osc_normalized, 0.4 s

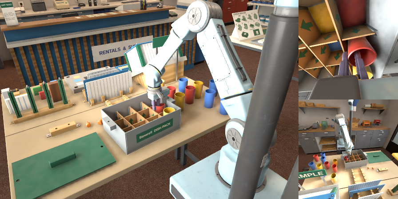R 535 41 90, 0 -1 -100, 7 -100 1, 14. Base. Camera -241 535 661, 75 -44 -50, -53 -85 -3

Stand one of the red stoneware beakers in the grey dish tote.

[0.001, -0.030, 0.253, 0.000, 0.000, 0.000, 0.61, 0.000, 0.000, 0.000]
